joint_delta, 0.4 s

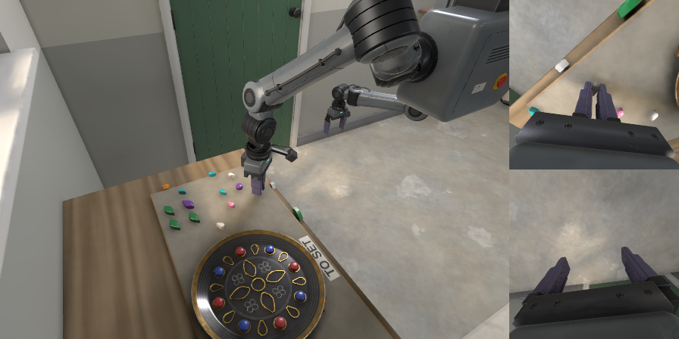R joints 21 -7 -18 65 1 -87 18, 529 -81 577, 0 0 -100, 0 100 0, 94. L joints 46 135 -88 121 -49 10 121, 78 622 823, 0 1 -100, -65 76 0, 13. Torso joints 293. Base. Camera -474 922 1410, 68 -36 -64, -47 -88 -1

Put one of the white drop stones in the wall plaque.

L494575469484516551389497 B500500500
